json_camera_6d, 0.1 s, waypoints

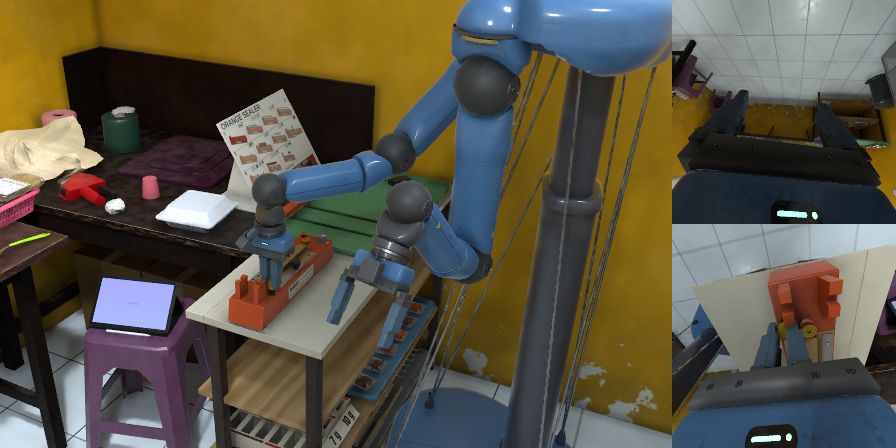R -146 129 1598, -2 89 45, -91 -20 37, 15. L 39 173 1161, -37 93 -3, 78 30 -55, 94. Base. Camera 932, 2 -89 -45
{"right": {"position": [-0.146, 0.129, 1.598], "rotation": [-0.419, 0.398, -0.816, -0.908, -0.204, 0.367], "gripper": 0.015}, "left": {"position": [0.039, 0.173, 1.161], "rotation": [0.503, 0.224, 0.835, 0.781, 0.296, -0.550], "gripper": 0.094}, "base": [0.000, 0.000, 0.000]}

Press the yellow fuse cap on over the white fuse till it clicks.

{"right": {"position": [-0.146, 0.125, 1.596], "rotation": [-0.428, 0.400, -0.810, -0.903, -0.207, 0.375], "gripper": 0.000}, "left": {"position": [0.038, 0.173, 1.161], "rotation": [0.515, 0.222, 0.828, 0.777, 0.288, -0.560], "gripper": 0.094}, "base": [0.000, 0.001, 0.000]}
